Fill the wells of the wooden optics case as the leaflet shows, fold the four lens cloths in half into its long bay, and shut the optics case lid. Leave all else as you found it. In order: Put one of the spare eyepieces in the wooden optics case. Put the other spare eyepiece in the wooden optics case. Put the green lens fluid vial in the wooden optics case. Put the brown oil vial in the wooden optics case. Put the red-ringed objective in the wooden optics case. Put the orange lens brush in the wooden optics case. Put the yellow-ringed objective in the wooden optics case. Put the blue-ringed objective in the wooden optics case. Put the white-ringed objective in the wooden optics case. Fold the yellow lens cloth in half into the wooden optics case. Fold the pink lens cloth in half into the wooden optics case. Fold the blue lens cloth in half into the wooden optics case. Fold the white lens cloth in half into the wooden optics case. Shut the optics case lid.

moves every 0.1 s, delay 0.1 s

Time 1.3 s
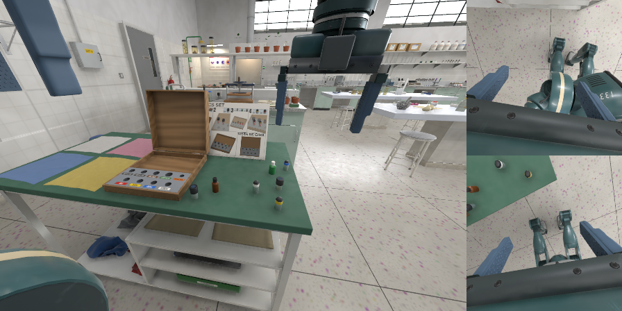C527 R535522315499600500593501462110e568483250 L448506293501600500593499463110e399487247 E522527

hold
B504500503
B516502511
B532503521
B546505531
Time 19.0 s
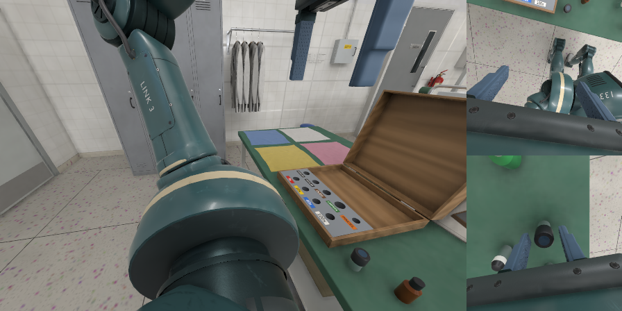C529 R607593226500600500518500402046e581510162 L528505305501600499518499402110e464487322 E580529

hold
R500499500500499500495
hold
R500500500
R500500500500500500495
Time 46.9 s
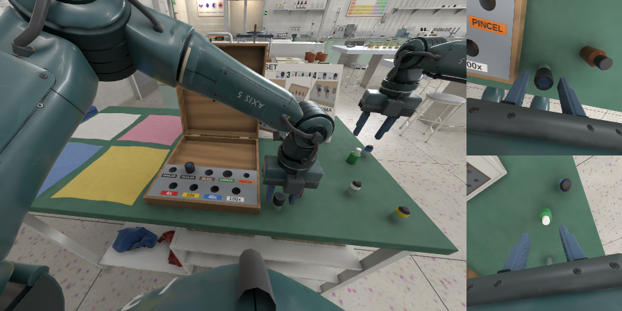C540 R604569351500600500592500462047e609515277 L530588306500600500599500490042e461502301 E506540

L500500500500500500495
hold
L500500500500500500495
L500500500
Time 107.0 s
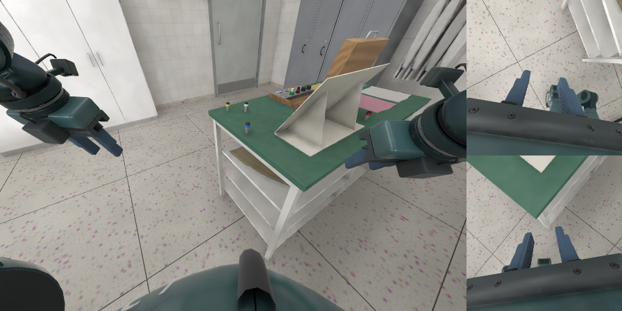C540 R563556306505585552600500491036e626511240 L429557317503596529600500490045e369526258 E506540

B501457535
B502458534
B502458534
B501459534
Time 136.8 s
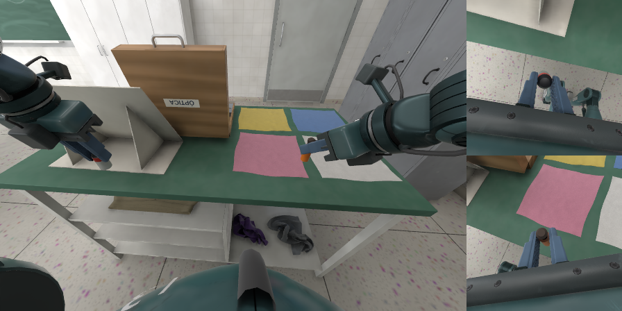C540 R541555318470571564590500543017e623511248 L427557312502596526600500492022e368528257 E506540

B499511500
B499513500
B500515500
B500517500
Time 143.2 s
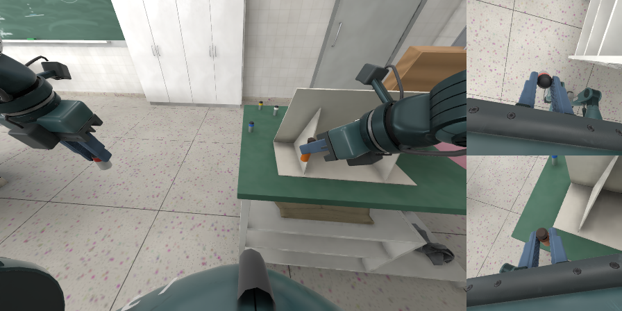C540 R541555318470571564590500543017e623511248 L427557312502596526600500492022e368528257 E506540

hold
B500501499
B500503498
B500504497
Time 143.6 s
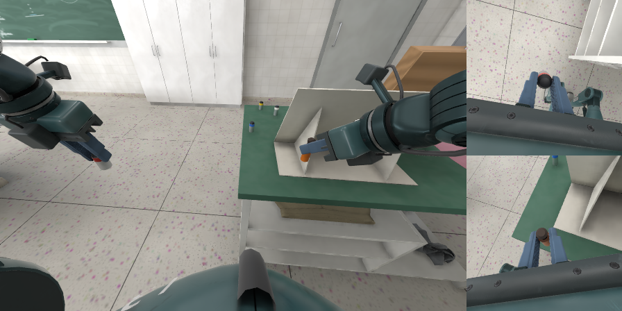C540 R541555318470571564590500543017e623511248 L427557312502596526600500492022e368528257 E506540

B500505497
B500506495
B500508494
B500509493
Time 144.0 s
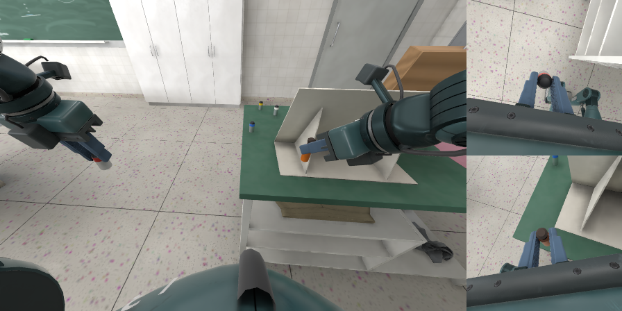C540 R541555318470571564590500543017e623511248 L427557312502596526600500492022e368528257 E506540

B500510492
B500512491
B500513490
B500515489
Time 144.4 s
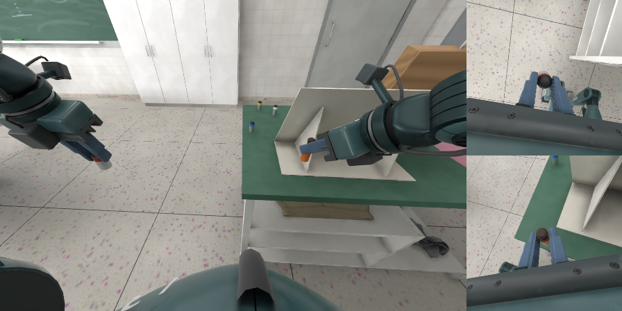C540 R541555318470571564590500543017e623511248 L427557312502596526600500492022e368528257 E506540

B500515488
B501517487
B501518486
B500520485
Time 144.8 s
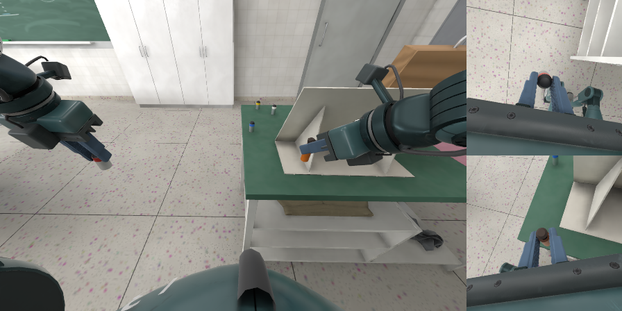C540 R541555318470571564590500543017e623511248 L427557312502597526600500492022e368528257 E506540

B500521484
B500522483
B501522483
B500524482
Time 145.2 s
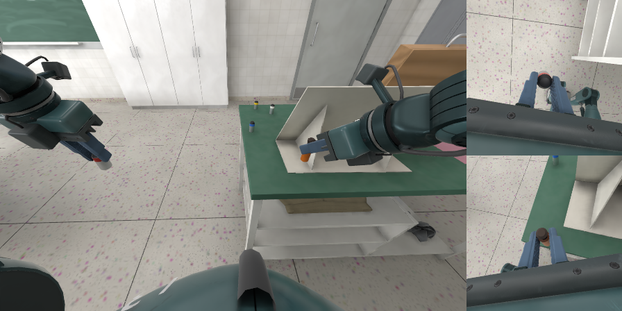C540 R541555318470571564590500543017e623511248 L427557312502597526600500492022e368528257 E506540

B500525480
B500527479
B501528479
B501529478
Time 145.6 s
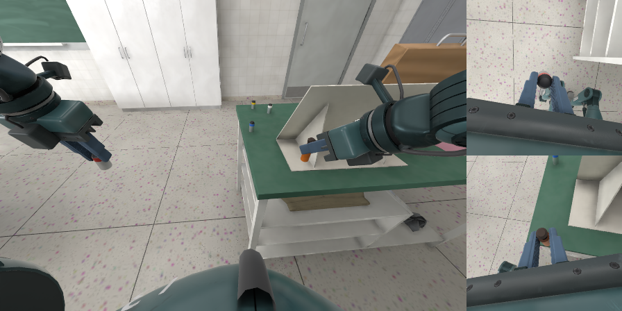C540 R541555318470571564590500543017e623511248 L427557312502597526600500492022e368528257 E506540

B501529477
B501530476
B501531476
B500532476
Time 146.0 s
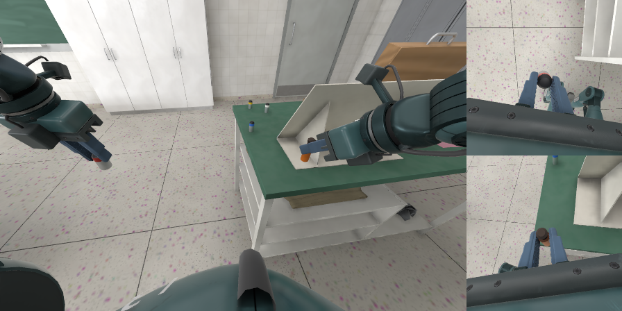C540 R541555318470571564590500543017e623511248 L427557312502597526600500492022e368528257 E506540

B500534474
B501535474
B501535473
B501535473
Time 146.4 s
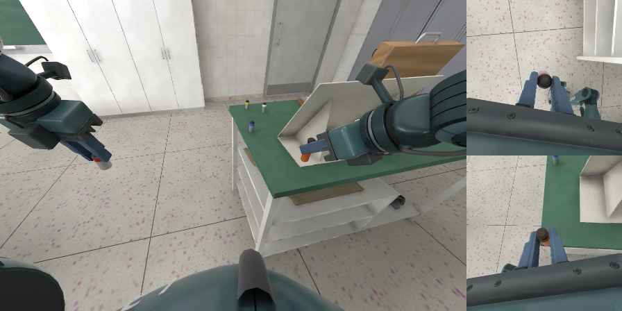C540 R541555318470571564590500543017e624511248 L427557312502597526600500492022e368528257 E506540

B501537471
B501538471
B501538471
B501538471
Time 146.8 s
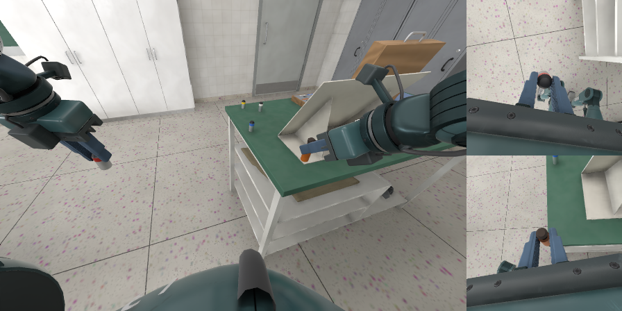C540 R541555318470571564590500543017e625511249 L427557312502597526600500492022e370528255 E506540

B501539470
B501540469
B501541468
B501541468
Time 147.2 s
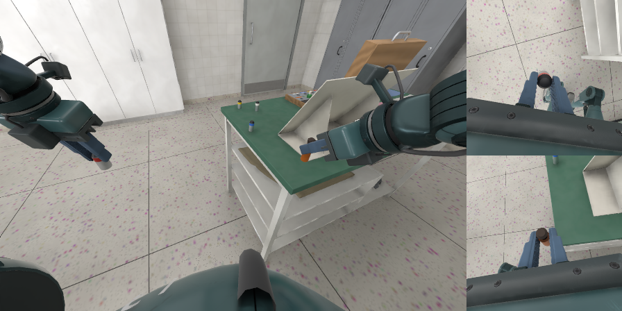C540 R541555318470571564590500543017e623511248 L427557312502597526600500492022e368528257 E506540

B501541469
B502542468
B502542468
B501542467
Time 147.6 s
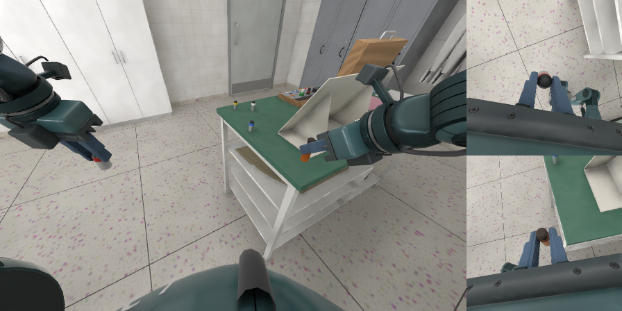C540 R541555318470571564590500543017e624511248 L427557312502597526600500492022e368528257 E506540

B501542467
B501543467
B501543467
B501543467
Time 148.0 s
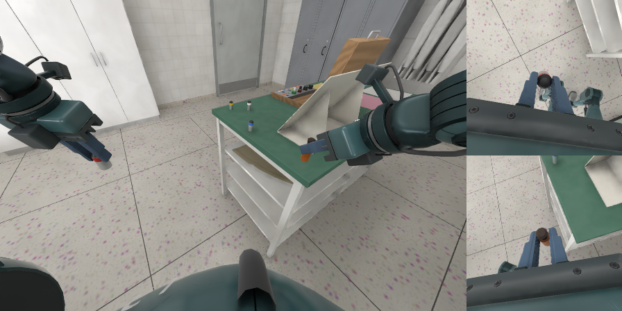C540 R541555318470571564590500543017e624511248 L427557312502597526600500492022e368528257 E506540

B502543467
B502544467
B501543467
B501543466
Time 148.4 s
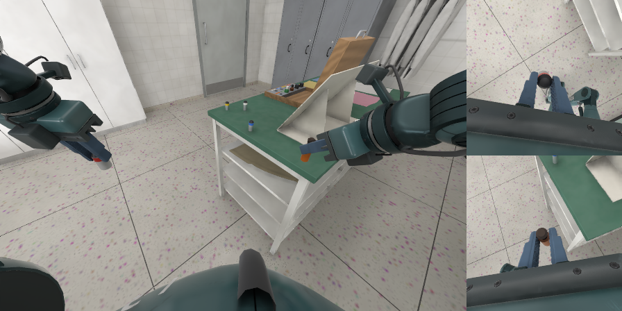C540 R541555318470571564590500543017e624511248 L427557312502597526600500492022e368528257 E506540

B501543467
B501543467
B501543467
B502542467
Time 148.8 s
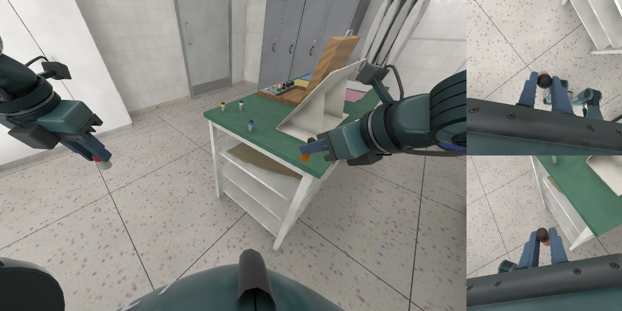C540 R541555318470571564590500543017e624511248 L427557312502597526600500492022e368528257 E506540

B502542468
B501542468
B501542468
B501542468
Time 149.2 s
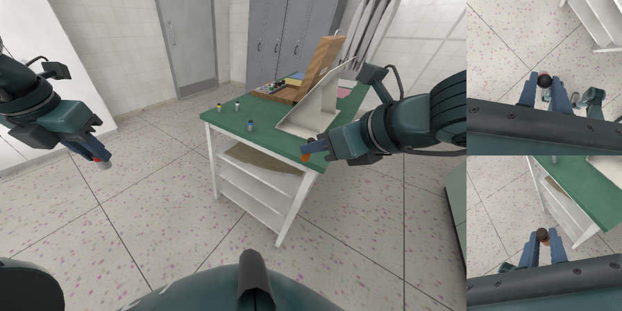C540 R541555318470571564590500543017e624511249 L427557312502597526600500492022e368528257 E506540

B501542468
B501540469
B501539469
B501539470
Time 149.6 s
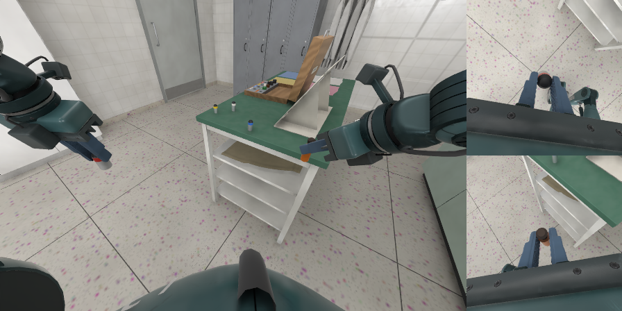C540 R541555318470571564590500543017e623511248 L427557312502597526600500492022e368528257 E506540

B501539470
B501538471
B501537471
B501536472
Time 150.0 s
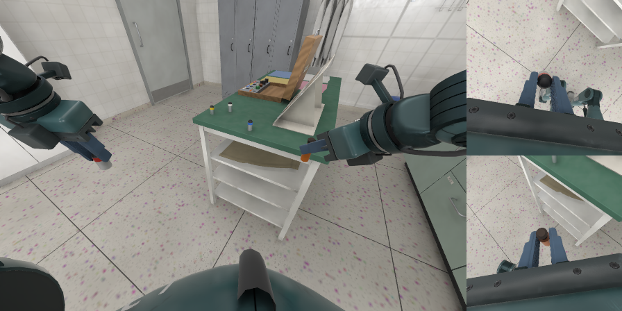C540 R541555318470571564590500543017e623511248 L427557312502597526600500492022e368528257 E506540

B501536472
B501536473
B501535474
B501533475
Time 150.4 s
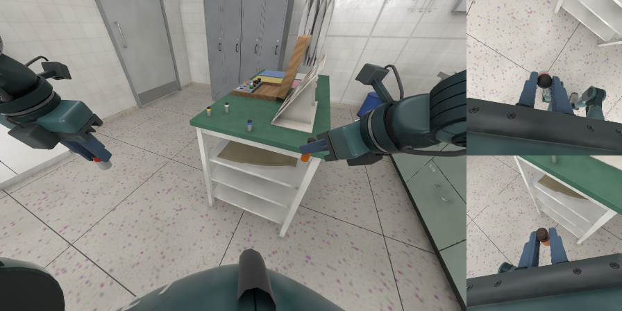C540 R541555318470571564590500543017e624511248 L427557312502597526600500492022e368528257 E506540

B501532475
B501532475
B500531476
B500529477
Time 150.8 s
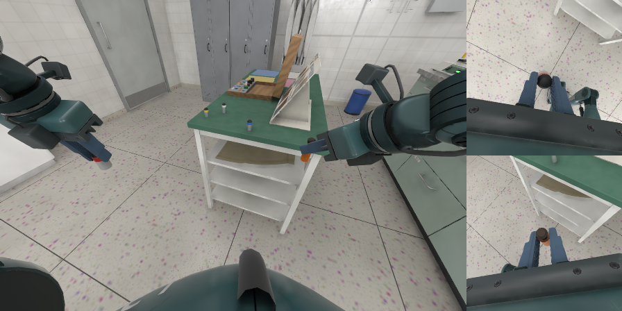C540 R541555318470571564590500543017e624511248 L427557312502597526600500492022e368528257 E506540

B501528478
B501528479
B501527480
B500525481
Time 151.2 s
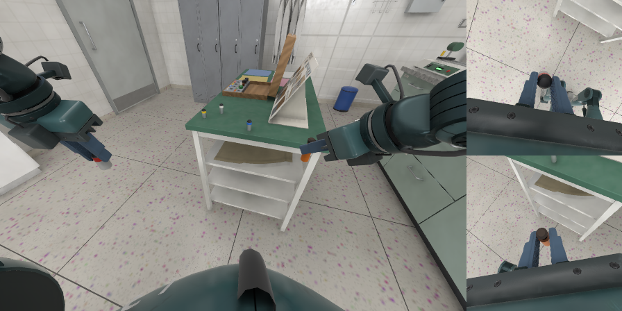C540 R541555318470571564590500543017e624511248 L427557312502597526600500492022e368528257 E506540

B500524481
B500523482
B500522483
B500521484
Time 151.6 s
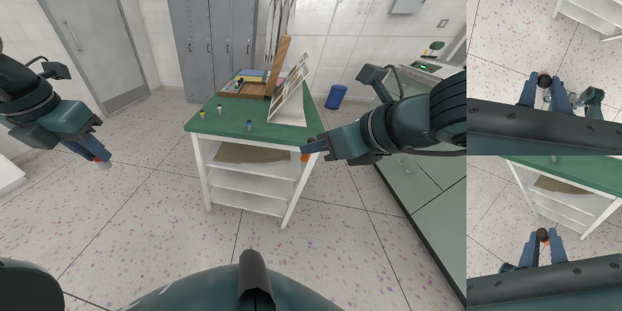C540 R541555318470571564590500543017e624511248 L427557312502597526600500492022e368528257 E506540

B501520485
B501518486
B500517487
B500516488
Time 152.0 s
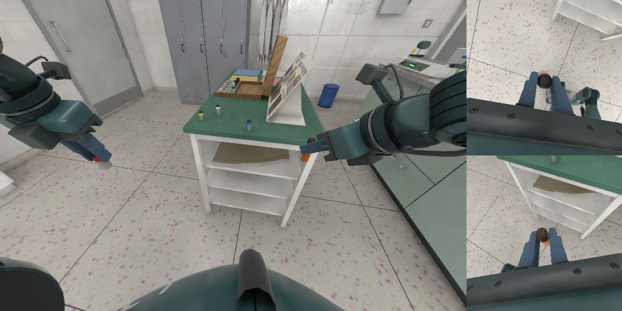C540 R541555318470571564590500543017e623511248 L427557312502597526600500492022e368528257 E506540

B500515489
B500513490
B500512491
B500510492
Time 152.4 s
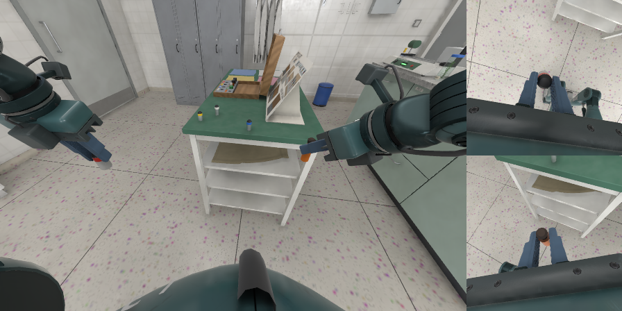C540 R541555318470571564590500543017e623511248 L427557312502596526600500492022e368528257 E506540

B500509493
B500508494
B500507495
B500505496
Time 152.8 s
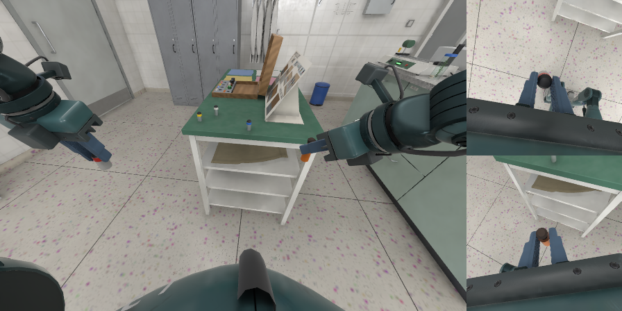C540 R541555318470571564590500543017e624511248 L427557312502596526600500492022e368528257 E506540

B500503497
B500502498
hold
hold
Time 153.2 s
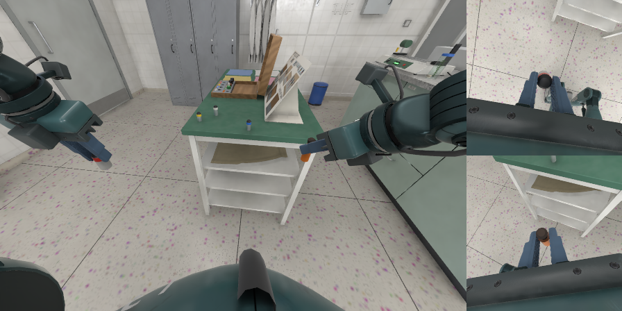C540 R541555318470571564590500543017e623511248 L427557312502596526600500492022e368528257 E506540

B500502498
B500504497
B500505496
B500506495
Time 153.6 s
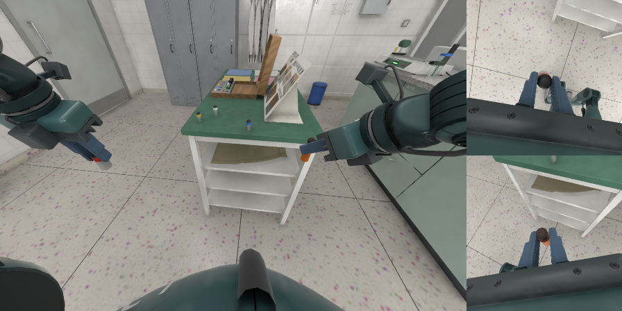C540 R541555318470571564590500543017e624511248 L427557312502596526600500492022e368528257 E506540

B500507494
B500509493
B500511492
B500512490
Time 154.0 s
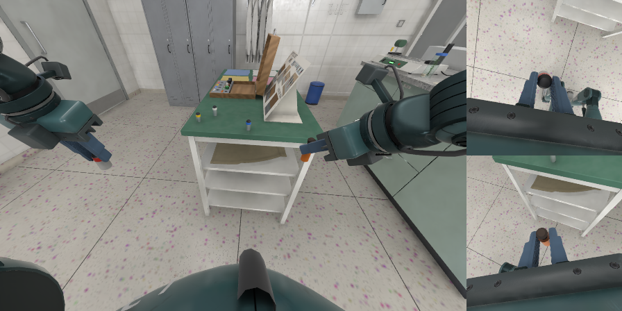C540 R541555318470571564590500543017e623511248 L427557312502596526600500492022e368528257 E506540

B500513489
B501514488
B501515488
B500517486
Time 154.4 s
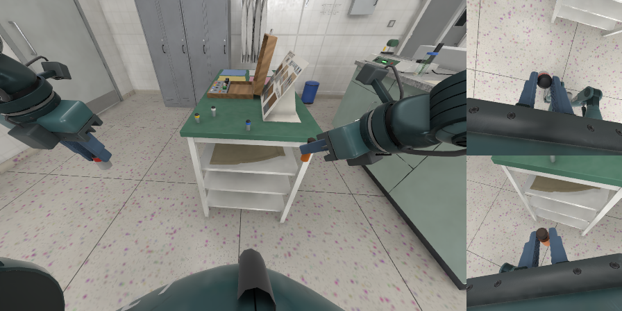C540 R541555318470571564590500543017e623511248 L427557312502597526600500492022e368528257 E506540

B500518485
B500520484
B500521483
B500522482
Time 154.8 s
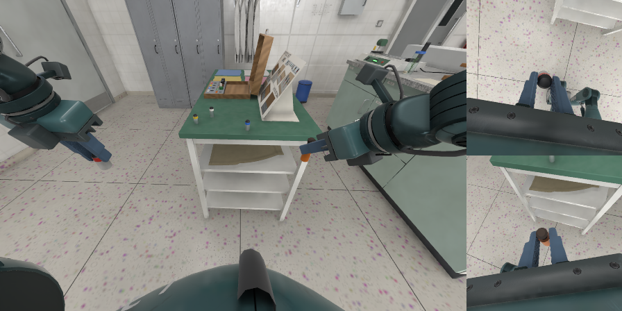C540 R541555318470571564590500543017e623511248 L427557312502597526600500492022e368528257 E506540

B501523481
B501524480
B501526480
B500527479
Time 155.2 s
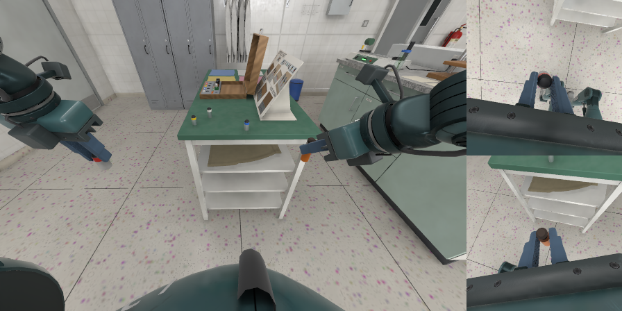C540 R541555318470571564590500543017e623511248 L427557312502597526600500492022e368528257 E506540

B500528478
B500528476
B501529476
B501531475
